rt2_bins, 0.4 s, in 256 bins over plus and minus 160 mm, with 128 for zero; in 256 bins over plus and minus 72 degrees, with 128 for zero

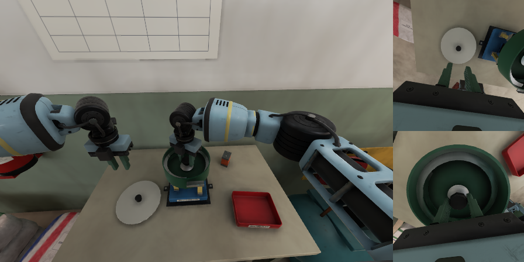R 474 21 205, 0 0 -100, -55 -83 0, 38. L 422 246 252, 0 0 -100, 0 -100 0, 30. Base. Camera 118 -3 623, 80 -4 -60, -4 -100 0

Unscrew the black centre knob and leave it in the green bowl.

0 128 128 128 128 129 213 189 128 128 128 128 128 128 186 128 128 128
